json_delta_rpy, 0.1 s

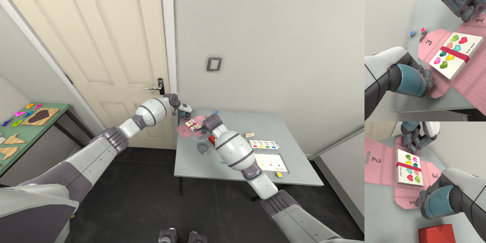R 660 -107 818, -3 -19 -98, 99 16 -6, 0, tips 47 78 126, 29 55 79, 7 50 80. L 811 61 799, 12 5 -99, -39 92 0, 0, tips 47 -78 128, 30 -53 79, 8 -50 80. Base. Camera 117 9 1538, 66 8 -75, 12 -99 0

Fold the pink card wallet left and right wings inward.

{"right": {"position": {"x": -3.9, "y": -1.3, "z": -1.2}, "rotation": {"roll": 0.1, "pitch": 0.0, "yaw": -1.0}}, "left": {"position": {"x": 3.4, "y": 3.0, "z": -0.7}}}
